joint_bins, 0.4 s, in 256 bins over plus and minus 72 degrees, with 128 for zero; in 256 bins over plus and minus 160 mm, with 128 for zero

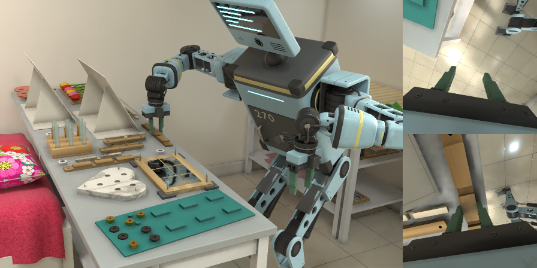R joints 108 103 -87 129 -95 78 -49, 316 -477 18, 0 0 -100, -97 26 0, 31. L joints 118 77 -80 132 92 -94 -35, 385 335 87, 0 0 -100, -100 1 0, 62. Torso joints 304. Base. Camera 1507 1114 727, -63 -69 -34, -75 67 3

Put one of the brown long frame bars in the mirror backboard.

130 130 135 129 134 136 127 0 128 128 128 128 128 128 128 142 128 128 128 128
